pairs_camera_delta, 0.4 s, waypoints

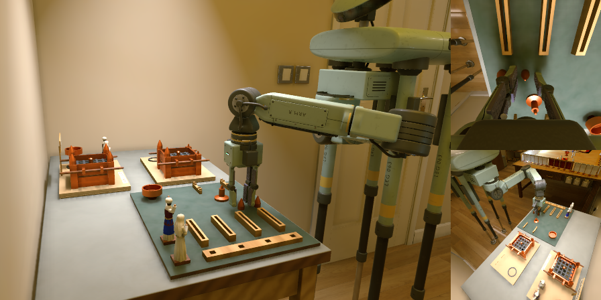R 40 123 898, -3 97 25, -91 7 -41, 32. Base. Camera 383, 3 -97 -25

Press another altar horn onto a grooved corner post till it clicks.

position x=+0 y=+4 z=+1
